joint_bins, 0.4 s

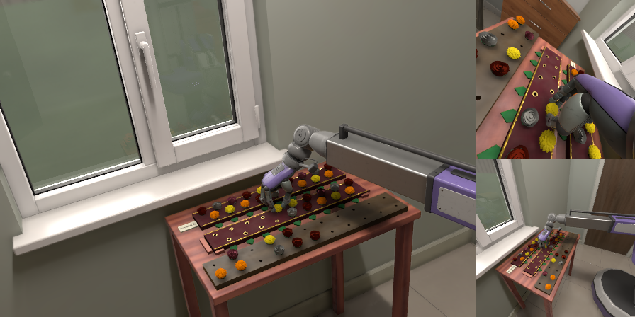R joints -28 91 275 33 -74 -66, 706 465 35, 0 0 -100, 2 100 0, 19, tips 15 29 121, 24 63 123, 6 64 123, -8 29 64, -17 31 57. Torso joints 468. Camera -427 711 804, 88 -11 -46, -19 -97 -12

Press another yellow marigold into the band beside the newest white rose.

128 126 128 128 129 127 11 130 135 125 128 124 127 128 124 126 128 128 128 128 128 128 128
